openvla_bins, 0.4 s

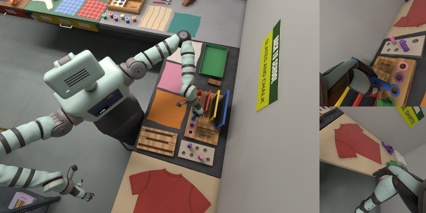R -387 433 800, -2 27 96, 66 73 -19, 81, tips 13 -10 103, 18 89 104, 3 90 105. L 227 48 938, 6 36 93, -76 -59 28, 15, tips 13 -23 105, 18 -51 105, 3 -51 105. Base. Camera 1049, -6 -35 -93

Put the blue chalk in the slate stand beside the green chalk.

128 128 128 128 128 128 255 128 128 128 128 128 128 128 128 128 130 137 151 128 128 128 2 128 128 128 128 128 128 128 128 128 128 128 128
